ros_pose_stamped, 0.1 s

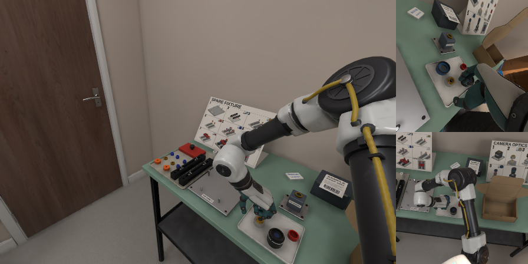R 348 -420 939, 0 0 -100, -64 -77 0, 44, tips 15 17 124, 24 76 125, 6 76 125, -10 41 66, -21 39 59. Base. Camera 114 -49 1419, 76 -47 -45, -50 -86 4
pose: {position: {x: 0.3480, y: -0.4195, z: 0.9392}, orientation: {x: 0.940, y: -0.341, z: 0.000, w: 0.001}}
gripper: {position: 0.0442}
thumb: {thumb_x: 0.0150, thumb_y: 0.0170, thumb_z: 0.1243}
index: {index_x: 0.0237, index_y: 0.0761, index_z: 0.1252}
middle: {middle_x: 0.0061, middle_y: 0.0763, middle_z: 0.1252}
ring: {ring_x: -0.0097, ring_y: 0.0406, ring_z: 0.0662}
little: {little_x: -0.0212, little_y: 0.0392, little_z: 0.0593}
base: {forward: 0.0000, left: 0.0000, turn_left: 0.000}

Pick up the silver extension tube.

pose: {position: {x: 0.3414, y: -0.4517, z: 0.9230}, orientation: {x: 0.940, y: -0.342, z: 0.000, w: 0.001}}
gripper: {position: 0.0446}
thumb: {thumb_x: 0.0152, thumb_y: 0.0169, thumb_z: 0.1243}
index: {index_x: 0.0236, index_y: 0.0762, index_z: 0.1252}
middle: {middle_x: 0.0060, middle_y: 0.0768, middle_z: 0.1252}
ring: {ring_x: -0.0098, ring_y: 0.0409, ring_z: 0.0662}
little: {little_x: -0.0207, little_y: 0.0392, little_z: 0.0594}
base: {forward: 0.0001, left: 0.0001, turn_left: 0.001}
